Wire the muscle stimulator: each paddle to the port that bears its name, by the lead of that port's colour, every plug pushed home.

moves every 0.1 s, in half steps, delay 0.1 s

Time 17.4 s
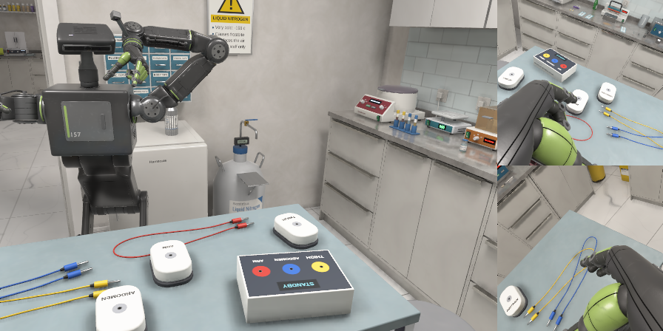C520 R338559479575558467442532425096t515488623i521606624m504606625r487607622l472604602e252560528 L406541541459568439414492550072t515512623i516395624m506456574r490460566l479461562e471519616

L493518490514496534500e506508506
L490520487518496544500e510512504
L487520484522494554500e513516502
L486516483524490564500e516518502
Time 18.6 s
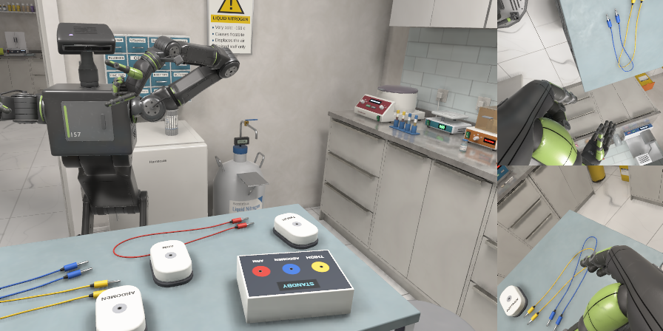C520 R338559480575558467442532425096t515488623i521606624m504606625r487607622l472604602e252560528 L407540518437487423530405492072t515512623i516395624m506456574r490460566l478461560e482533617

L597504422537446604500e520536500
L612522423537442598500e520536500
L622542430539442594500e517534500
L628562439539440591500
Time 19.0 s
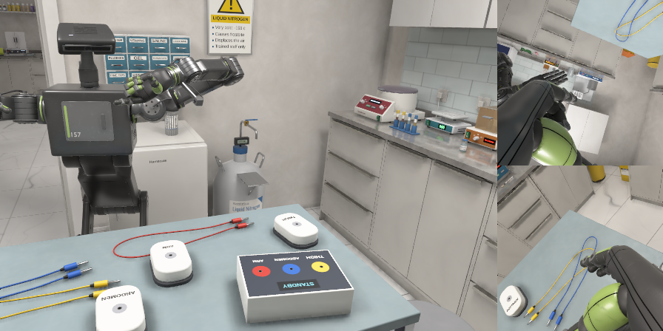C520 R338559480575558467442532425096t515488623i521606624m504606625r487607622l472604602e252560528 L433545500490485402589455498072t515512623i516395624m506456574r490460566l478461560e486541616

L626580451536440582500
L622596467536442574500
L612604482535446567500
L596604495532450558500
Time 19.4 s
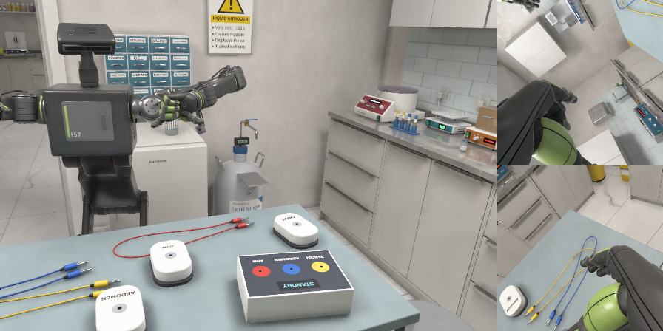C520 R339559479575558467442532425096t515488623i521606624m504606625r487607622l472604602e252560528 L459563492528514405596501529072t515512623i516395624m506456574r490460566l478461560e488546616

L579600503529454550500
L565592512527460541500
L549578516522468531500
L534558514517474523500e506516500
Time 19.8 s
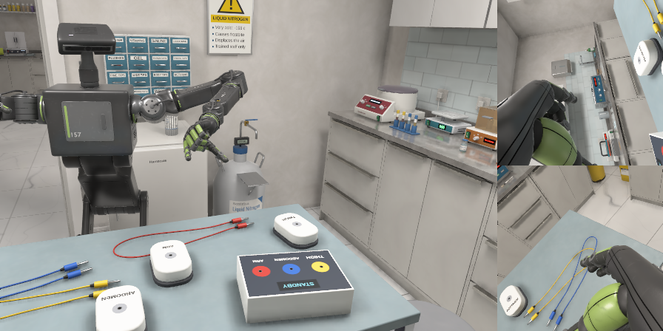C520 R339559479575558467442532425096t515488623i521606624m504606625r487607622l472604602e252560528 L476586493546546424576523560072t515512623i516395624m506456574r490460566l478461560e490550616

L521540513511482514500e504514499
L508520509506492509500
L501504504
hold
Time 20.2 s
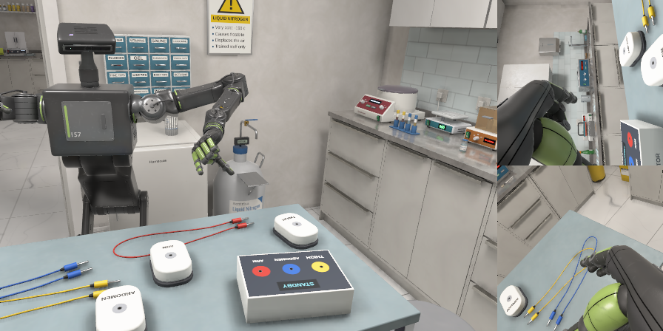C520 R339559479575558467442532425096t515488623i521606624m504606625r487607622l472604602e252560528 L481594496548557433567526570072t515512623i516395624m506456574r490460566l478461560e491553616

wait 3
R499498501 L497496503
L496494504
hold
hold
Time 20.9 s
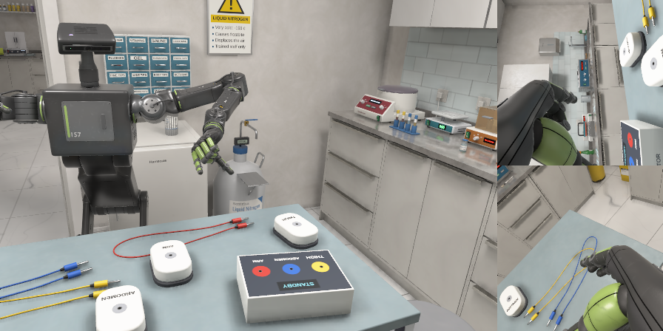C520 R339559479575558467442532425096t515488623i521606624m504606625r487607622l472604602e252560528 L480594496548556433567526570072t515512623i516395624m506456574r490460566l478461560e490552616

L499500501500498500500t500499500i500501500
L503508503500496500500t500488501i499511501
L507516504499494499500
L508522506500486497500t500485501i500515501
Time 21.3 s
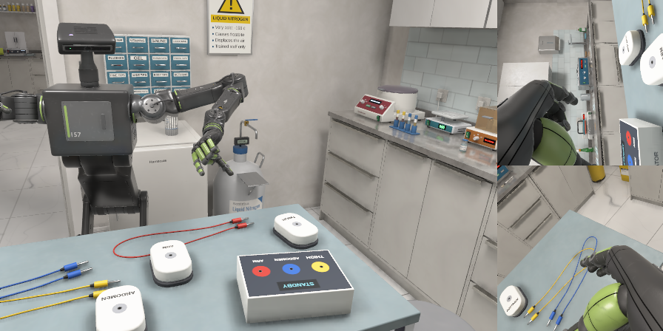C520 R339559479575558467442532425096t515488623i521606624m504606625r487607622l472604602e252560528 L481595496549556434566526571062t515506624i515401625m506456574r490460566l478461560e491553616

L510524504501478499500t500487500i500514500
L513528504503470500500t500486500i500513500
L516532504503464500500t500487500i500512500
L518534504503462500500t500488500i500513500
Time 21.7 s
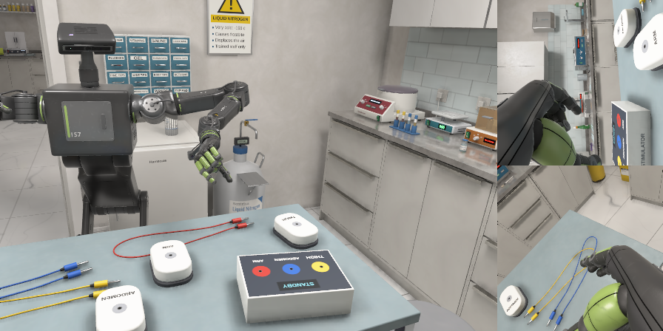C520 R339559479575558467442532425096t515488623i521606624m504606625r487607622l472604602e252560528 L484601497561557444552525582038t515490624i515418625m506456574r490460566l478461560e493560614

L520536506504462501500t500490500i500512500
L523534509504464501500t500491500i500505500
L527534513506464503500t500497500i500504500
L528532517506462506500t500498500
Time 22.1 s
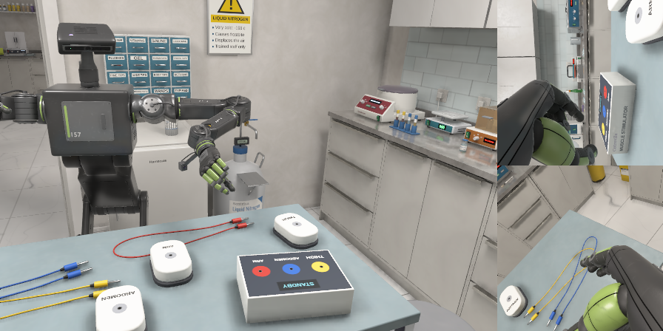C520 R339560479575558467442532425096t515488623i521606624m504606625r487607622l472604602e252560528 L491610499574559468524522595019t515477624i515429625m506456574r490460566l478461560e495576606

L527532521506462506500t500497499i500505499l501500499
L525532526507464504500t501482495i502518495m500500498r500500498l501500498
L525532528508464506500t500494499i500506499m500501500r500500499l500500499
L522534531508464509500t501484496i502515496m500500498r500500497l500499498
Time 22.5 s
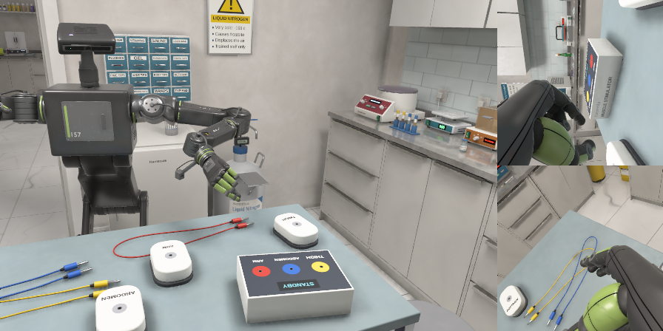C520 R339560479575558467442532425096t515488623i521606624m504606625r487607622l472604602e252560528 L496617504577563488500518598005t515468622i516440623m506456573r490460565l479461559e494583602

L517536534510464510500t500509503i499490503m500500502r500500501l500500501
L511542534511464509500
L505546531514466509500t499511503m500500502
L503548523514470509500
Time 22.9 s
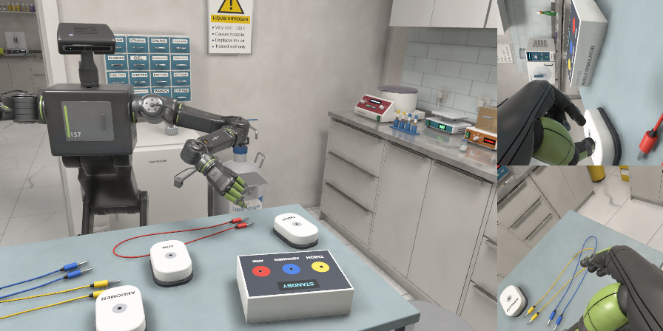C520 R339559479575558467442532425096t515488623i521606624m504606625r487607622l472604602e252560528 L500626512572568514472510596012t516472624i516434625m506456574r490460566l479461560e493591598

L498546516511474509500
L497542511508482506500t500501500
L499538507506488503500
L499530504
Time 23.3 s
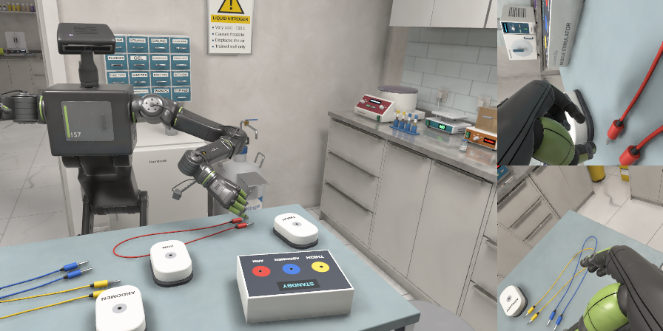C520 R339560479575558467442532425096t515488623i521606624m504606625r487607622l472604602e252560528 L500637516564570531456501590015t515474625i516432625m506456574r490460566l478461560e490599593

L497520503500498500500
L497508503
L499502501500500500500
hold
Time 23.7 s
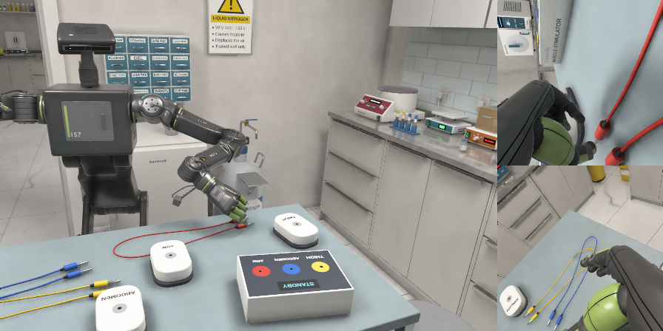C520 R339559479575558467442532425096t515488623i521606624m504606625r487607622l472604602e252560528 L500641516563570533454500589015t515475625i516432625m506456574r490460566l478461560e489602592

hold
L491508503t500498500i500501500
L486518503499502501500t500493499i500505499m500500499r500500499l500500499
L487524504t500498500i500501500m500500499r501500500l501500500
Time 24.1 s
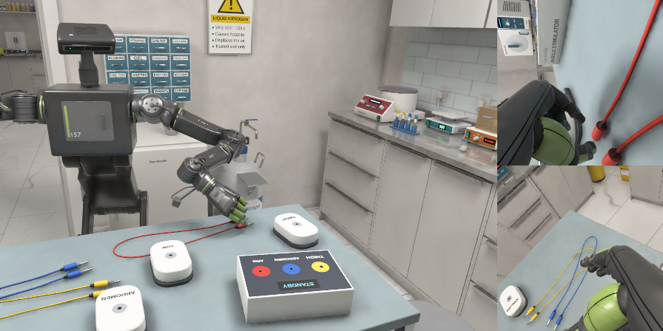C520 R339559479575558467442532425096t515488623i521606624m504606625r487607622l472604602e252560528 L499643516563571532454500589014t515474625i516433625m506456574r490460566l478461560e489602592

L494522503500502500500i499500500m500499500r501500500
L497518503m500500501r500500501
L499512501t500502500
hold
